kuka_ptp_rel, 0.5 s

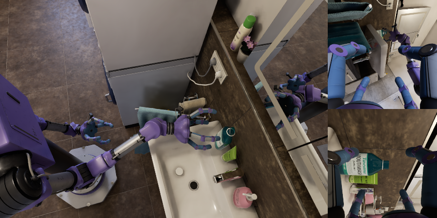R joints 10 -5 97 101 43 -89, 753 -373 1040, 84 -54 -2, -36 -58 73, 160, tips 0 -90 179, 90 0 179, 0 90 179, -90 0 179. L joints -14 -6 42 -78 109 -163, 320 14 694, 66 -63 41, 17 65 74, 116, tips 0 67 179, 68 0 179, 0 -68 179, -68 -1 178. Camera 333 -483 1958, 28 31 -91, 84 -54 7

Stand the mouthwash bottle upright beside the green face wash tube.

R: PTP_REL {A1 -0.70, A2 -0.15, A3 2.10, A4 2.25, A5 -0.25, A6 -2.75}
R: GRIP(159.4)
L: GRIP(116.4)
